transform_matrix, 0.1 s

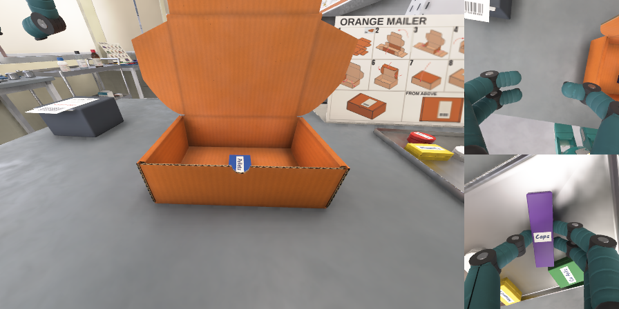R 326 -477 35, 0 -1 -100, -86 51 -1, 21, tips 0 -18 145, 12 20 146, -12 20 146. L 417 247 198, 26 3 -97, 1 -100 -3, 45, tips 0 32 130, 12 -30 130, -12 -30 130. Base. Head 0 34. Camera 197 0 189, 82 0 -57, 0 -100 0
right matrix: -0.506 -0.862 0.000 0.326 -0.862 0.506 -0.014 -0.477 0.012 -0.007 -1.000 0.035; gripper: 0.021; thumb: 0.000 -0.018 0.145; index: 0.012 0.020 0.146; middle: -0.012 0.020 0.146
left matrix: 0.966 0.007 0.258 0.417 0.000 -1.000 0.029 0.247 0.258 -0.028 -0.966 0.198; gripper: 0.045; thumb: 0.000 0.032 0.130; index: 0.012 -0.030 0.130; middle: -0.012 -0.030 0.130
base: 0.000 0.000 0.000
head: -0.001 0.600

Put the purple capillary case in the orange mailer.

right matrix: -0.491 -0.871 0.000 0.326 -0.871 0.491 -0.014 -0.474 0.012 -0.007 -1.000 0.089; gripper: 0.006; thumb: 0.000 -0.006 0.141; index: 0.012 0.009 0.143; middle: -0.012 0.011 0.143
left matrix: 0.966 0.007 0.259 0.417 0.000 -1.000 0.029 0.247 0.259 -0.028 -0.965 0.199; thumb: 0.000 0.032 0.129
head: 0.001 0.599
